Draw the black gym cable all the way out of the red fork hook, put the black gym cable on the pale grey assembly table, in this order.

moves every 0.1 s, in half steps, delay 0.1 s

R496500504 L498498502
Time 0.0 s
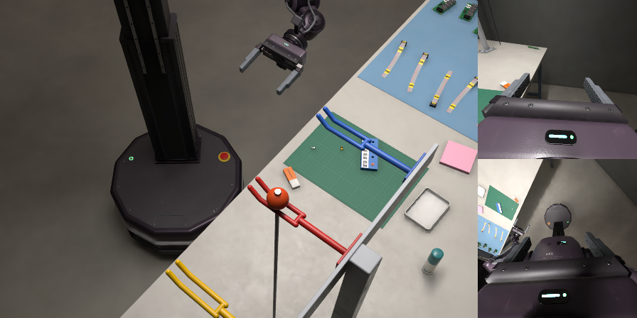C557 R415600449500600500400500500110e347575488 L502758479437513424423497563110e542671531

hold
Le503506488
Le503510480
R498498502 Le503508480
L498500502500500500460e501508482
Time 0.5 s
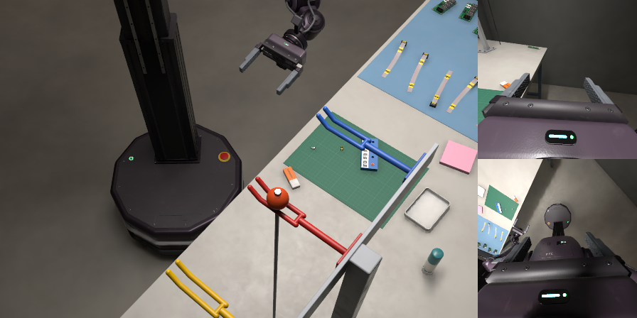C557 R415600449500600500400500500110e346575488 L502758479437513424423496563110e543672529

L496494492500500500460e505498484
L497484478500498500460
L494474460502496498464
L493462438504492498500
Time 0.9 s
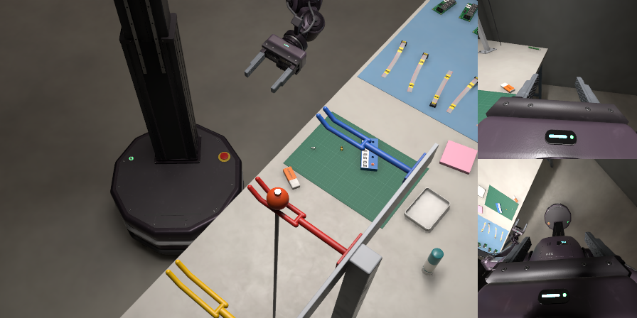C557 R415600449500600500400500500110e347575488 L502757476437514423422496563070e544672525

L494454420504490498500
L494448412506488498500
L492446408506486498500
L492448410506484498500
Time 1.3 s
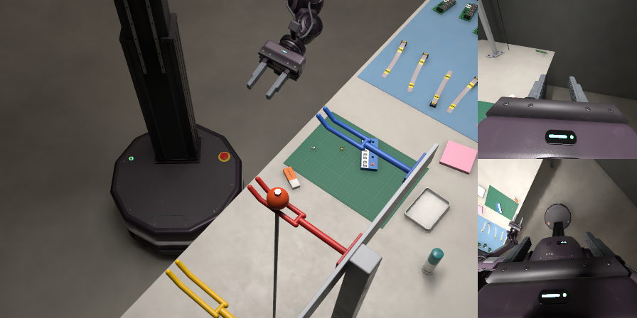C557 R415600448500600500400500500110e347575488 L501747459444517419418495557045e549660515

L494446410508482498500
L494446410510480498500
L494448410510480498500
L496448408510478496500
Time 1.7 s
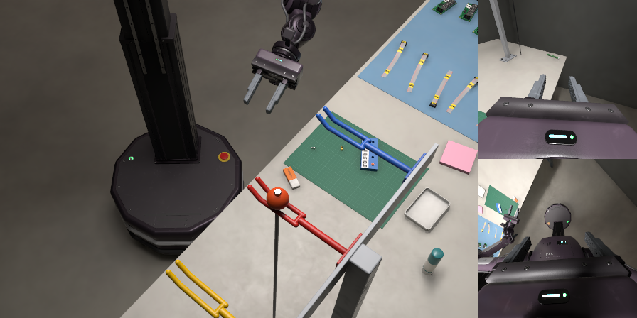C557 R415600449500600500400500500110e346575488 L500736438455523414411493544045e551649506

L498446408510478496500
L496446410510478496500
L496448412510476496500
L498448412510476498500
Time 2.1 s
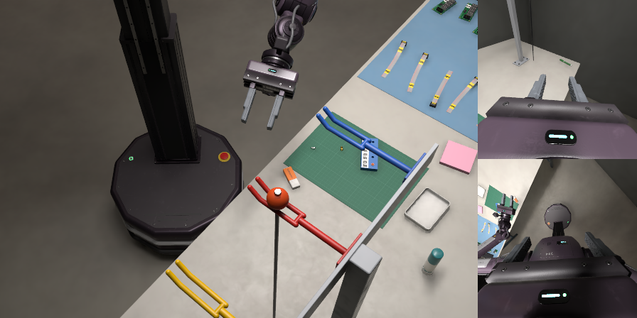C557 R415600448500600500400500500110e346575488 L500725417470531410404492528045e550638500

L498448412510476498500
L498448412512476497500e502508504
L498450418510478496500
L502454426510480496500
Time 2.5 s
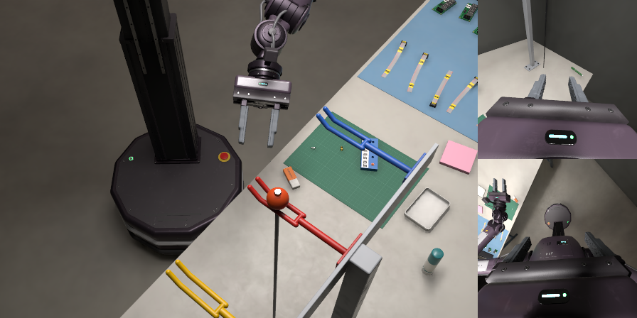C557 R415600449500600500400500500110e346575488 L500714396488539409401492510045e550637500

L505458432510480496500e495646522
L503458432510482498500e472668491
L495456428510482498500
L496454422510482496500
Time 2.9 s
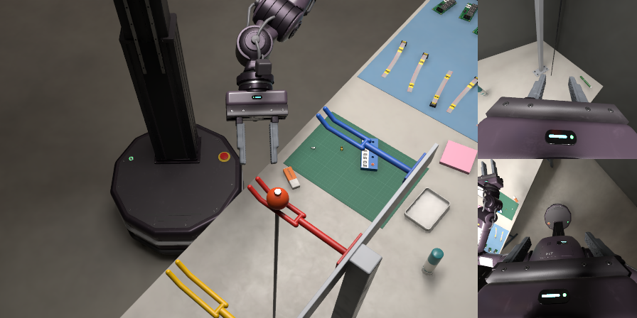C557 R415600449500600500400500500110e347575489 L501704379503545411400493493045e548665502

L494452414510482496500
L494448410510482498500
L496446412508482498500
L500446414508484496500
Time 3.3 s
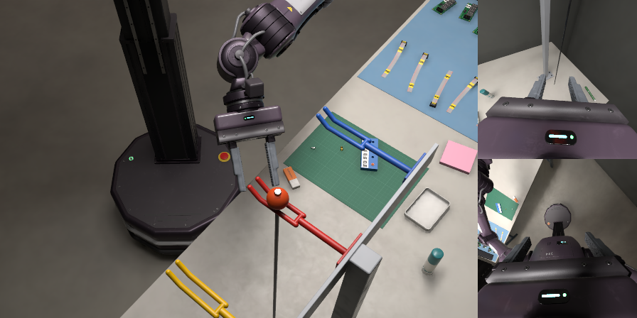C557 R415600448500600500400500500110e346575489 L501694359516552416402496479045e533685479

L504444416506486498500
L506446418504486498500
L510452420504488498500
L512458426504492498500
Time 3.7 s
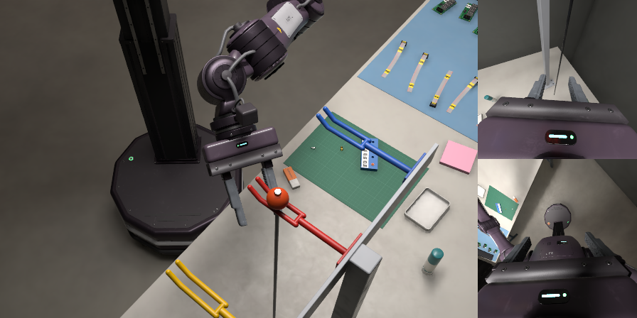C557 R415600449500600500400500500110e347575489 L502682339526556421406499467045e519680457

L515464437502494498500
L516472449
L516478461
L513484473
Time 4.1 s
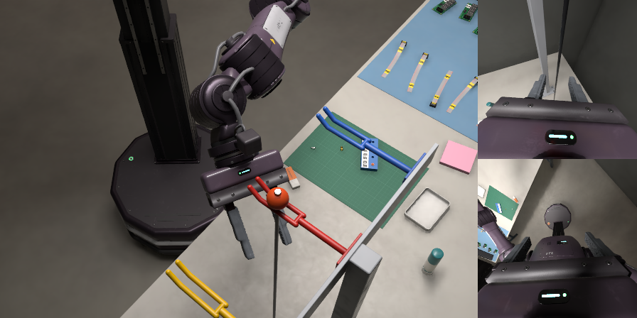C557 R415600448500600500400500500110e347575489 L504675324530558424407501463045e512669446

L511490482
L506494492
hold
hold
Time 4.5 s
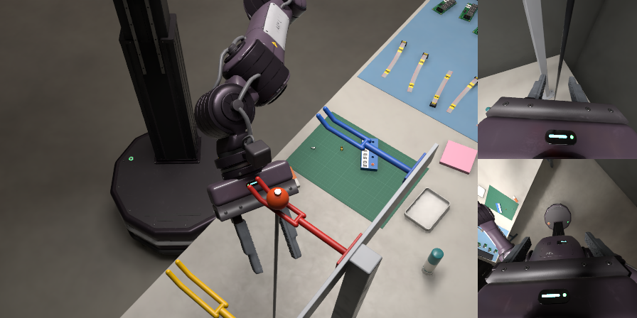C557 R415600449500600500400500500110e346575489 L507673319531558424407500463045e510664443

hold
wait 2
L496498506
hold
L496496506
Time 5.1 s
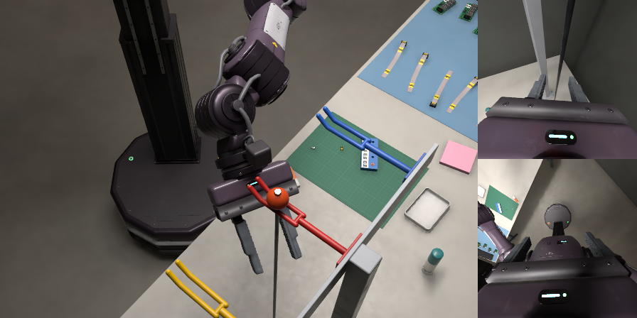C557 R415600449500600500400500500110e346575489 L507673319531557424407500463045e510665443

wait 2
L498498504500500500460
L498498504500500500460
L498498504500500500460
hold
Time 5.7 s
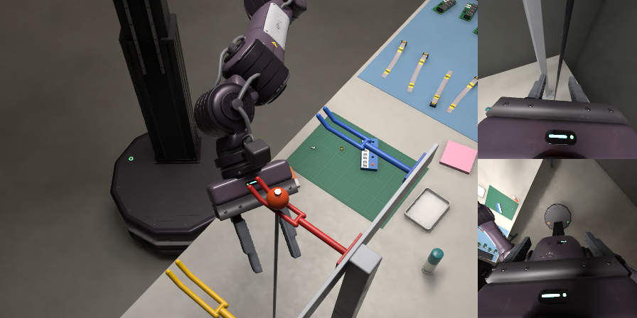C557 R415600449500600500400500500110e346575489 L507673319530557424407500463045e510665443

hold
L498496504500500500469
hold
hold
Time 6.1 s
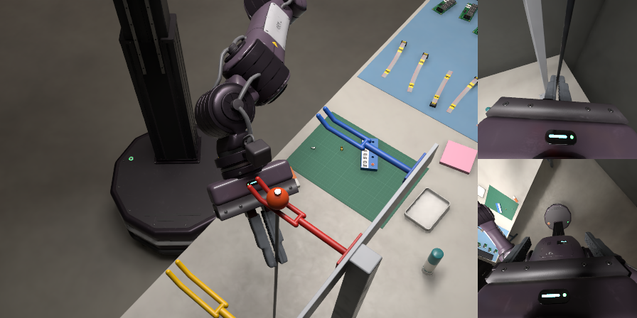C557 R415600449500600500400500500110e346575489 L507673319530557424407500463004e510665443

hold
hold
L496496504
L494490506
L492482510
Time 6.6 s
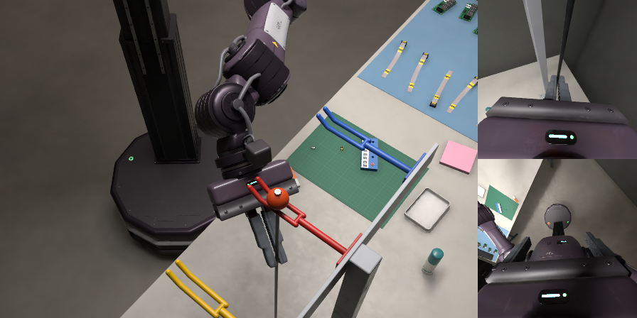C557 R415600449500600500400500500110e346575489 L507673319530558424407500463004e510665443

L485476515
L477476521e492508498
L465480530
L454486538
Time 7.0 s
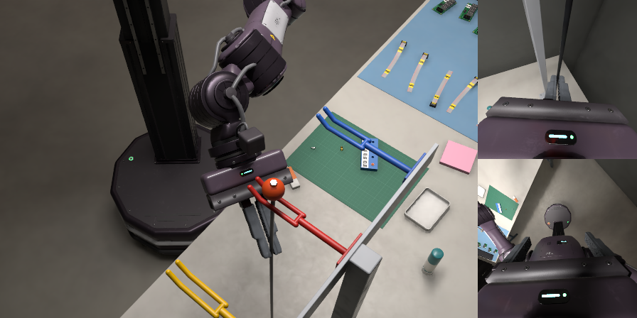C557 R415600449500600500400500500110e346575489 L504668321530557424407500463004e509665443

L452492542
L454496542
L458498536
L467500528
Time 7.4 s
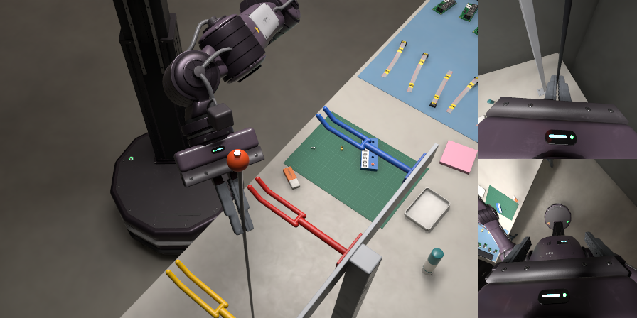C557 R415600449500600500400500500110e346575489 L495667330530557424407500463004e507671444

L477500521
L485498515
hold
hold
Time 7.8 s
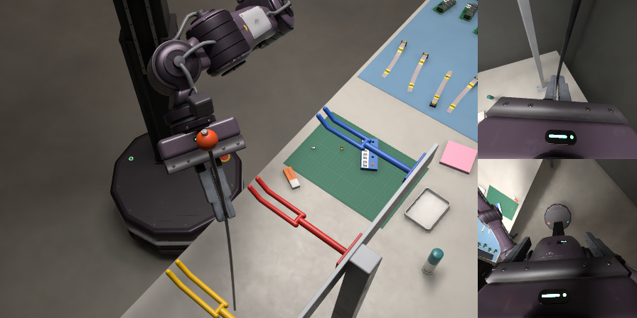C557 R415600449500600500400500500110e347575489 L489667334530557424407500463004e505674445

L498498504
L496498506498498502500
L494500510498496506500
L491502516498494510500
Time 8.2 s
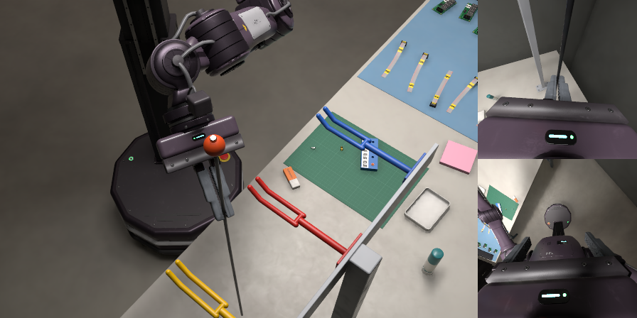C557 R415600449500600500400500500110e347575489 L489667334531557424407499462004e505675445

L489500520495490514500
L489502523495486518500
L487504529493484522500
L486508533493480526500
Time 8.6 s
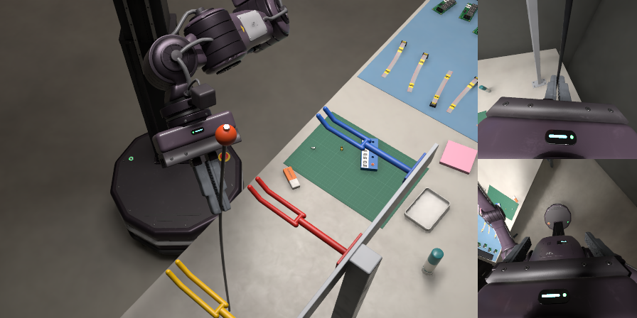C557 R415600449500600500400500500110e347575489 L487668338530558425411489456004e503679446

L488510535493478528500
L490512536493480528500
L494512536493480528500
L500514536493478530500
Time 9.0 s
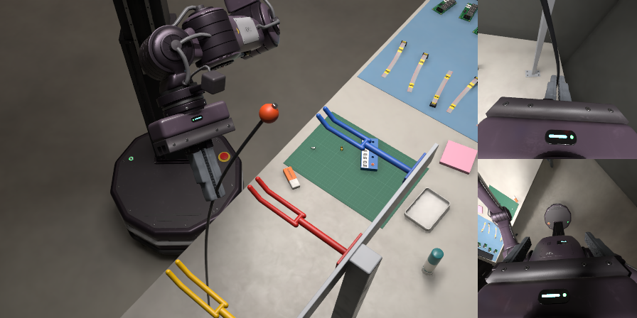C557 R415600449500600500400500500110e346575489 L485671345529560425423468444004e499687449

L504516534493478530500
L511518531493478528500
L515518529493478528500
L519520525493478530500
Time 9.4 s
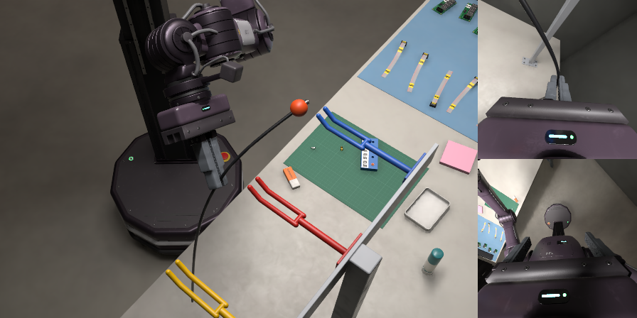C557 R415600449500600500400500500110e347575489 L486675351527562427443449436004e497695455

L521520521493480530500
L523520519493480528500
L527520515493478528500
L529518513495478528500
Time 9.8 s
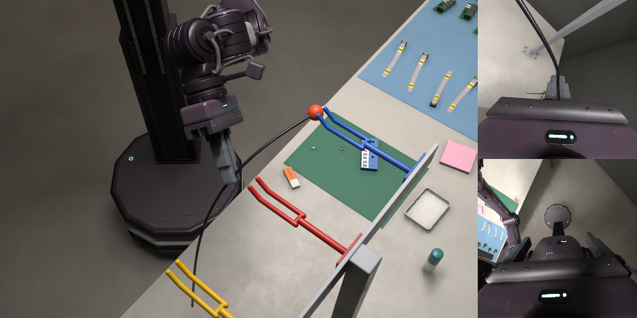C557 R415600449500600500400500500110e347575489 L491680356525564427467435432004e496701461

L529518511495478528500
L528520509495478530500
L528520509495478530500
L530518507495478528500
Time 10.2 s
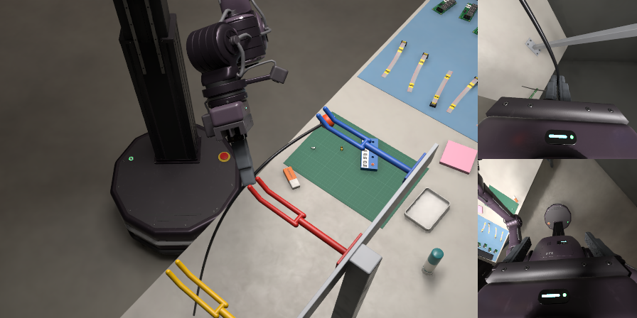C557 R415600449500600500400500500110e347575489 L498684358522566429495428431004e494705465

L532518506495478528500
L530520505495478530500
L530520503495478530500
L530522503495478528500
